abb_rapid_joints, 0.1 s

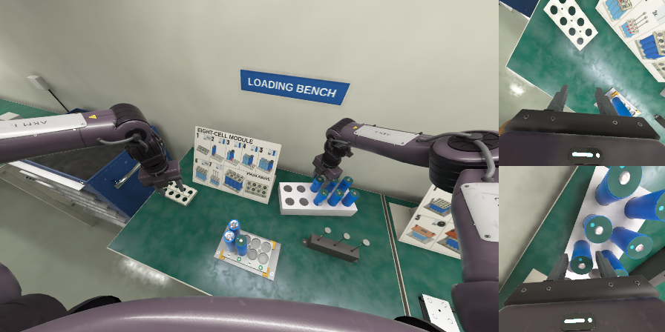R joints 93 30 -124 60 -61 18 5, 599 -290 127, 0 0 -100, -87 -48 0, 52. L joints 118 58 -127 110 -73 9 -21, 446 296 237, 0 0 -100, 34 -94 0, 52. Torso joints 880. Base. Camera 135 5 739, 66 3 -75, 5 -100 0
T_ROB_R: MoveAbsJ [92.6,30.0,-124.3,59.8,-61.4,17.8,4.8], vmax, fine, tool0;
T_ROB_R: g_MoveTo 52.1;
T_ROB_L: MoveAbsJ [118.2,58.3,-127.5,110.3,-72.6,9.0,-21.3], vmax, fine, tool0;
T_ROB_L: g_MoveTo 52.4;
Set_torso [880.4];
Set_base [0.0,0.0,0.0];

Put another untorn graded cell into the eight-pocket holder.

T_ROB_R: MoveAbsJ [92.6,29.8,-124.3,59.6,-61.5,18.0,4.7], vmax, fine, tool0;
T_ROB_R: g_MoveTo 12.1;
T_ROB_L: MoveAbsJ [118.2,58.2,-127.5,110.3,-72.6,9.0,-21.4], vmax, fine, tool0;
Set_base [0.1,0.1,0.0];
